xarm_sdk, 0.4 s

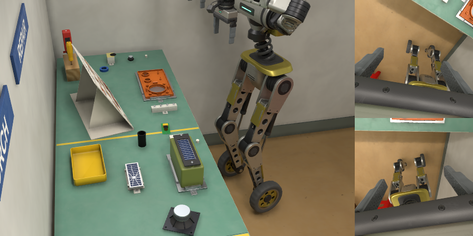R 322 -116 434, 0 0 -100, 0 -100 0, 110. L 357 192 385, 0 0 -100, 0 -100 0, 110. Base. Camera 1307 1644 1090, -38 -75 -54, -89 45 1
right.set_servo_cartesian([322.1, -115.8, 434.1, -180.0, 0.2, 0.0])
right.set_gripper_position(850)
left.set_servo_cartesian([356.7, 191.8, 385.1, 179.9, 0.1, 0.1])
left.set_gripper_position(850)
base.move(0.0, 0.0, 0.0)

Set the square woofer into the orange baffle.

right.set_servo_cartesian([321.1, -115.4, 434.1, -179.9, 0.1, -0.1])
left.set_servo_cartesian([355.7, 191.2, 385.8, 179.9, 0.0, 0.1])
base.move(-78.5, -8.8, 12.8)
